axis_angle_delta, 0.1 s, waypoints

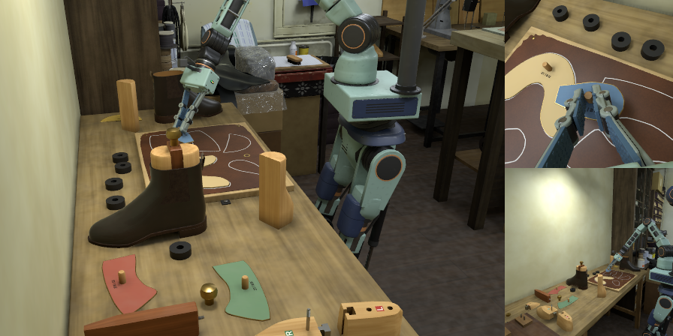R 581 58 115, 42 47 -78, 74 -67 1, 13. Base. Camera 581 1542 658, -13 -90 -42, -99 14 0

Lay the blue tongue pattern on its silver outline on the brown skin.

position: -7.0 3.9 -0.6; rotation: 0.00 0.06 1.00 6.9; gripper: 0.0
